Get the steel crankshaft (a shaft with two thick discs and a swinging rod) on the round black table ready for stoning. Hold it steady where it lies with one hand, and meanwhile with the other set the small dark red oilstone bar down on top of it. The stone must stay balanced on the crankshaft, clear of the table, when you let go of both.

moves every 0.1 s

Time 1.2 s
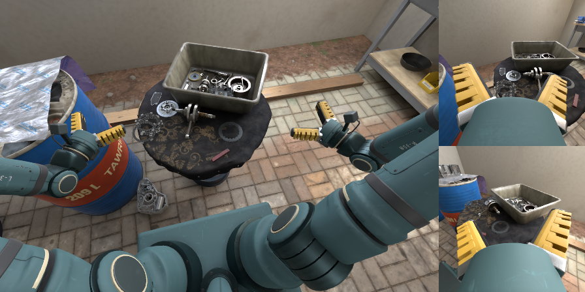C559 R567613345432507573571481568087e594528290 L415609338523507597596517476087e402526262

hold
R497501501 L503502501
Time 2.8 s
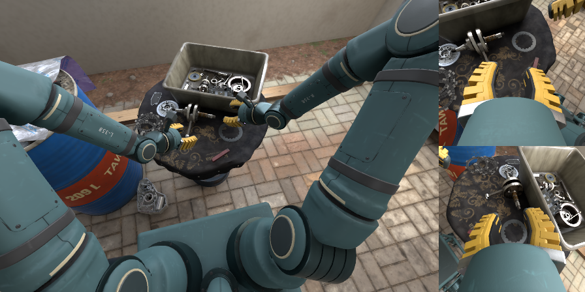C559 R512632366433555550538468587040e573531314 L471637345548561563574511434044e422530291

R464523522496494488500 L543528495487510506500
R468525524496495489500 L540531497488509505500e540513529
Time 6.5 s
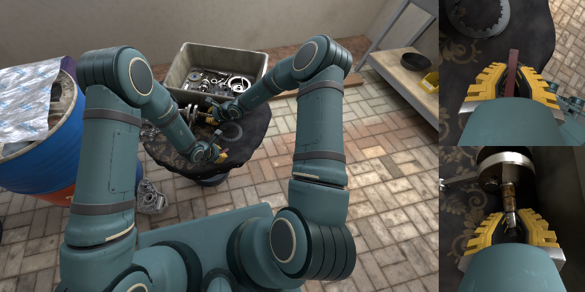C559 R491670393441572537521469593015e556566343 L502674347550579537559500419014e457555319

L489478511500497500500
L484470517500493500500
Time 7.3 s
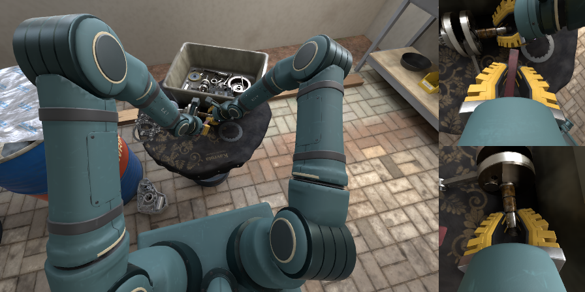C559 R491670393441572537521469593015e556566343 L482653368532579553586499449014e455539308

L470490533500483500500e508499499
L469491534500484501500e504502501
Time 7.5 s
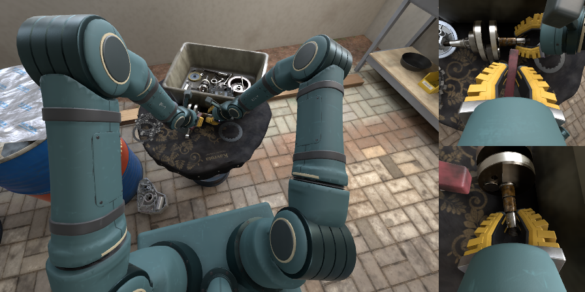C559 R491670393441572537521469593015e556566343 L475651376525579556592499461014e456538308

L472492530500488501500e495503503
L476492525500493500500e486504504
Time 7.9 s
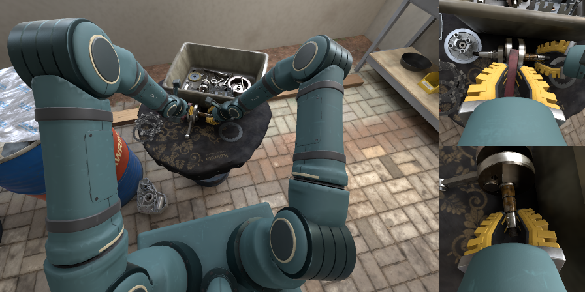C559 R491670393441572537521469593015e557566343 L466649385519579558595500470014e451540309

L495498506
L498499503500500500500
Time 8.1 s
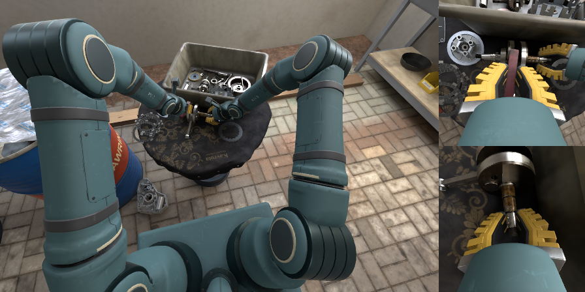C559 R491670393441572537521469593015e556566343 L465648387519579559595500470014e449541309

L499500501
hold
hold
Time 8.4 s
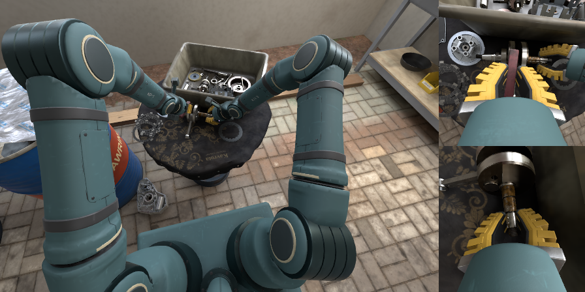C559 R491670393441572537521469593015e556566343 L464648387519579559595500470014e449541310

hold
hold
L502502506
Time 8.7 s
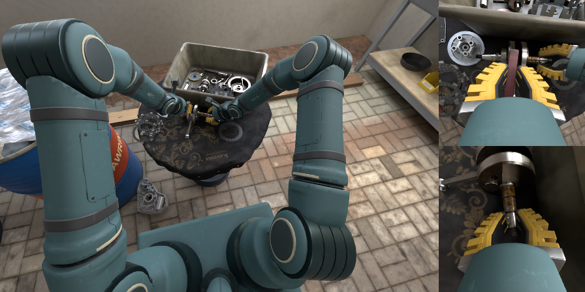C559 R491670393441572537521469593015e556566343 L464648387519579559595500470014e449541310

L504504514
L506507521
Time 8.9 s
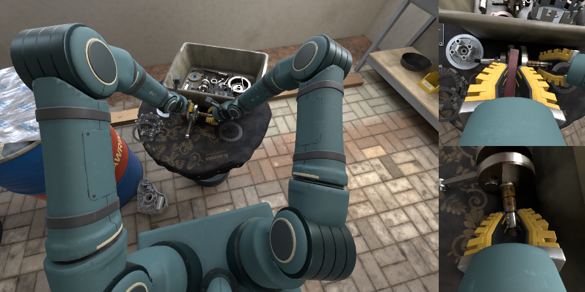C559 R491670393441572537521469593015e556566343 L466650391519579558595500470014e448543311

L506509523
L505509518
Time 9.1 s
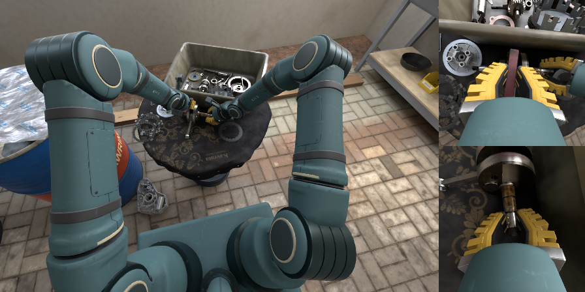C559 R491670393441572537521469593015e556566343 L467651395519579558595500470014e447547314

L503508510
L501505504
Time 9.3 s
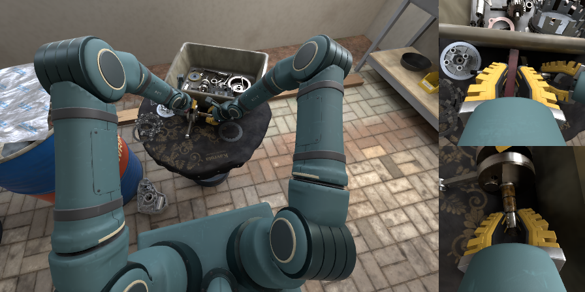C559 R491670393441572537521469593015e556566343 L468653397519579559595500470014e447550315

hold
L500501500
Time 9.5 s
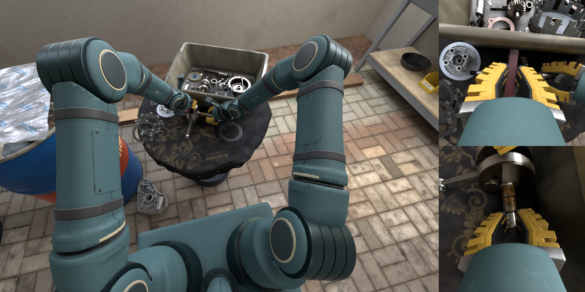C559 R491670393441572537521469593015e556566343 L468654398519579559595500470014e448550316

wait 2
L500501500500500500518
hold
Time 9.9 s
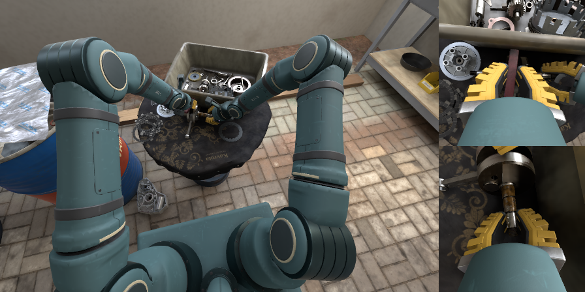C559 R491670393441572537521469593015e556566343 L468654398519579559595500470014e448550316

hold
hold
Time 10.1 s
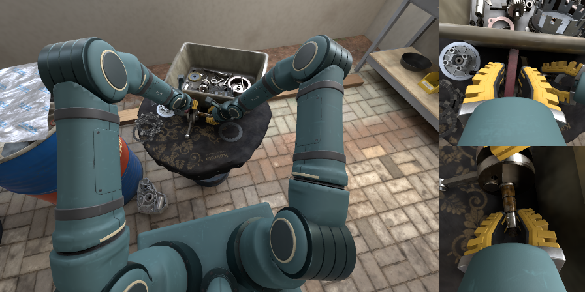C559 R491670393441572537521469593015e556566343 L468654398519579559595500470026e448550316

hold
hold
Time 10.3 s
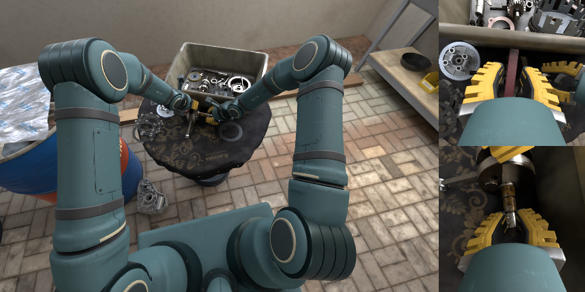C559 R491670393441572537521469593015e556566343 L468654398519579559595500470031e448550316

R499500500500500500524 L499497499
L499494497
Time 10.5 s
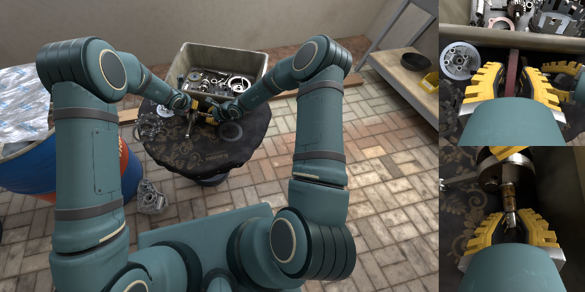C559 R491670393441572537521469593015e556566343 L467653397519579559595500470031e448550316

L498488493
L497479489
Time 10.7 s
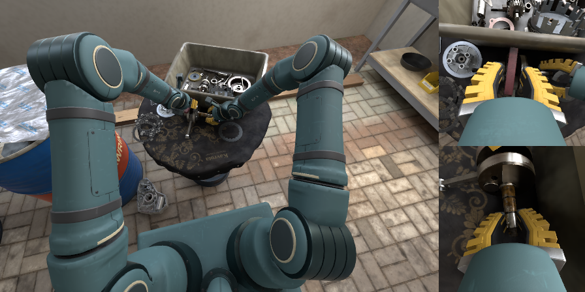C559 R491670393441572537521469593027e556566342 L467650395519579559595500470031e447548314

L495470486
L494462482
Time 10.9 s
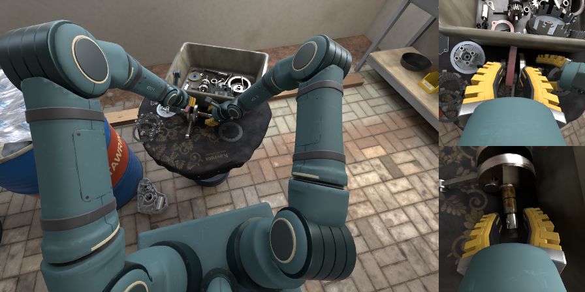C559 R491670393441572537521469593038e556566343 L466645393519579559595500470031e446542310

L494461481
L495464482
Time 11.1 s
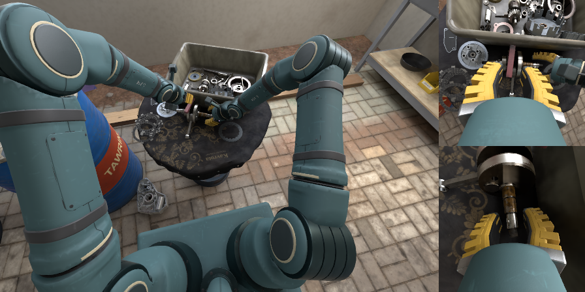C559 R491670393441572537521469593038e556566343 L464634388519579559595500470031e443535304

L496471486
L498481490
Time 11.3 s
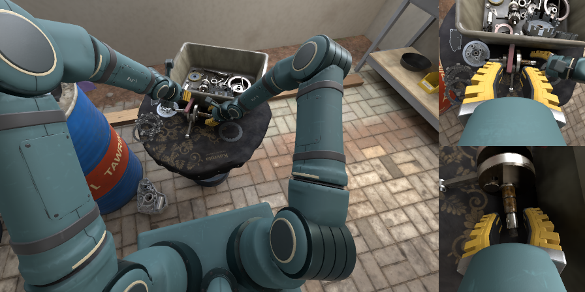C559 R491670393441572537521469593038e556566343 L464629385519579559595500470031e440531299

R502499499 L498489495
R504495497 L499495498
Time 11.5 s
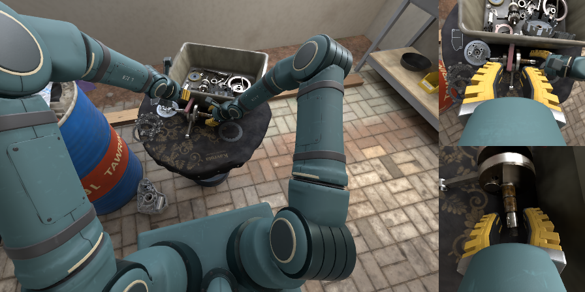C559 R492669392441572537521469593038e556565342 L463626384519579559595500470031e438529297

R508488494
R512480490
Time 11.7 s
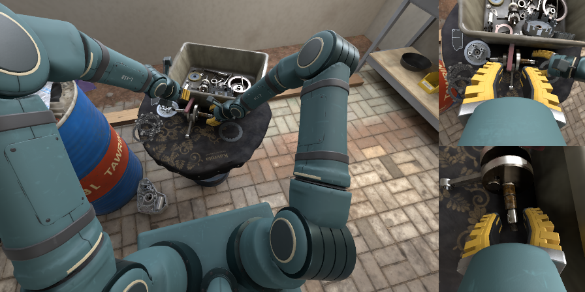C559 R494666391441572537521469593038e558563341 L463626384519579559595500470031e438529296

R514472484
R513466479
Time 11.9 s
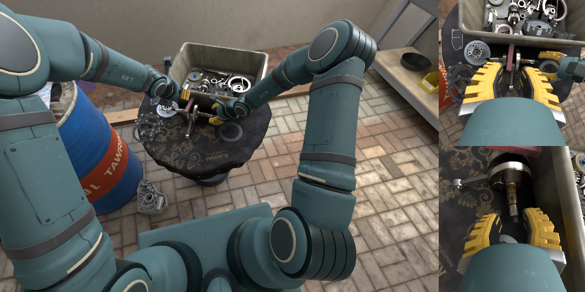C559 R497659387441572537521469593038e560556338 L463626384519579559595500470031e438529296

R511466479
R508473483
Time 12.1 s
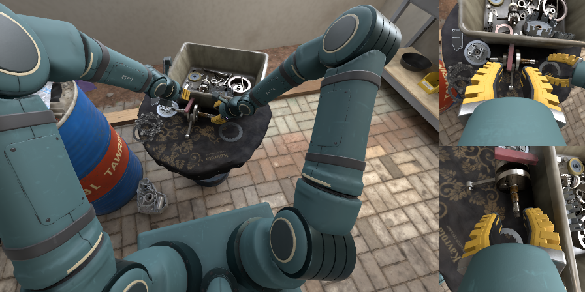C559 R499652383441572538521469593038e562549333 L463626384519579559595500470031e438529297

R505483489
R502492495
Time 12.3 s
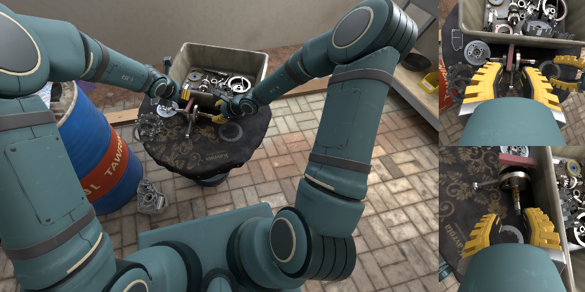C559 R500649381441572537521469593038e564545330 L463626384519579559595500470031e438529297

hold
R500500499
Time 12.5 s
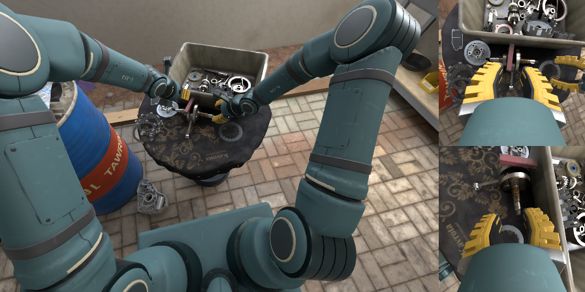C559 R500649380441572537521469593038e564544330 L463626384519579559595500470031e438529297

R500500500e502501500
Re502501500
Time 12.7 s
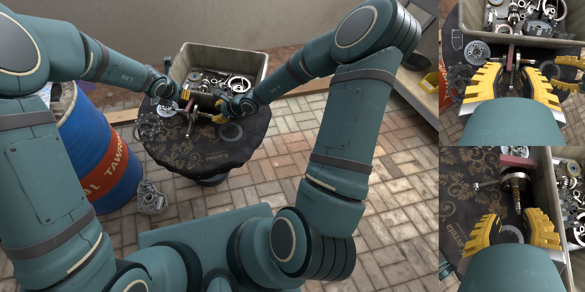C559 R500649380441572537521469593038e565544330 L463626384519579559595500470031e438529297

R500500500
hold
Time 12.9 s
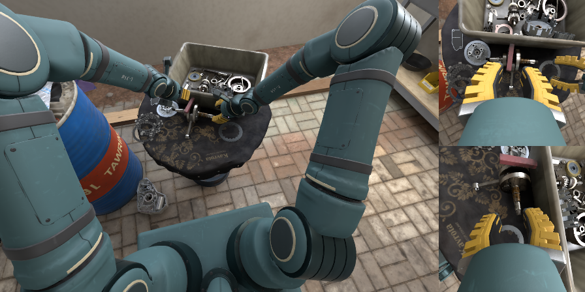C559 R500649380441572537521469593038e565544329 L463626384519579559595500470031e438529296

hold
hold
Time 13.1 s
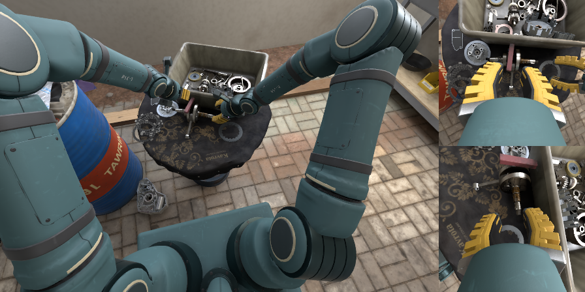C559 R500649380441572537521469593038e565544329 L463626384519579559595500470031e438529296

hold
hold
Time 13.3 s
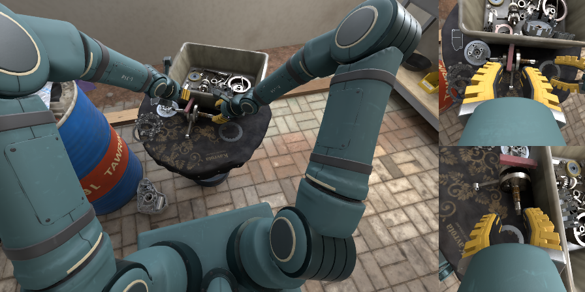C559 R500649380441572537521469593038e565544329 L463626384519579559595500470031e438529296

hold
hold
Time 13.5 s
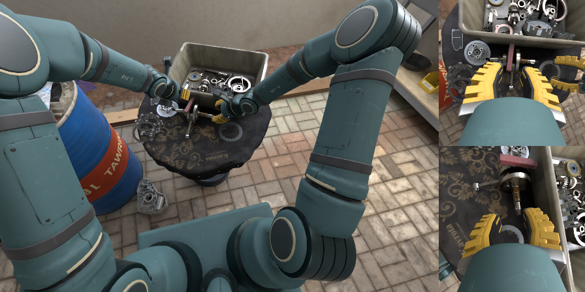C559 R500649380441572537521469593038e565544329 L463626384519579559595500470031e438529296

done
